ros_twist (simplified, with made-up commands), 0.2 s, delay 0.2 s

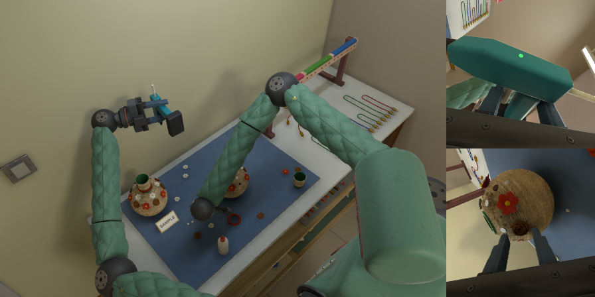R 709 -79 912, 46 -73 -51, -13 51 -85, 37. L 868 -2 1281, -45 -89 0, 13 -6 99, 48. Base. Camera 53 427 2083, 51 -42 -75, -67 -74 -4

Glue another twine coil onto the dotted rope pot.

right_twist: {linear: {x: -0.002, y: 0.056, z: 0.019}, angular: {x: 0.39, y: 0.03, z: -0.10}}
right_gripper: {position: 0.037}
left_twist: {linear: {x: 0.000, y: 0.000, z: 0.000}, angular: {x: 0.00, y: 0.00, z: 0.00}}
left_gripper: {position: 0.047}
cmd_vel: {linear: {x: 0.000, y: 0.000}, angular: {z: 0.00}}
